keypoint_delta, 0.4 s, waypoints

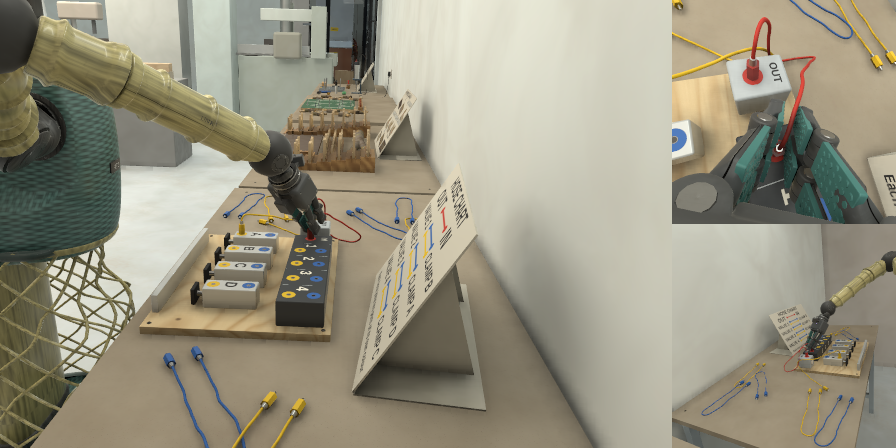R -40 395 1152, 34 76 55, 85 0 -53, 12. Base. Camera 501, 1 33 94, 100 -3 0

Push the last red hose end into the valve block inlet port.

R503494503498507492490507497 B500500501
